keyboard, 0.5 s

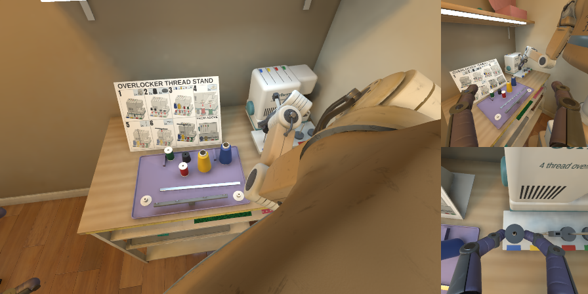R 200 583 570, -9 87 49, 98 0 18, 26, tips 0 -22 145, 0 21 146. L -320 332 64, 65 13 74, 75 2 -66, 126, tips 0 75 146, 0 -74 147. Base. Head -48 52. Camera 724, 0 79 62, 100 0 0

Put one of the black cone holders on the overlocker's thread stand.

R> f7 x14
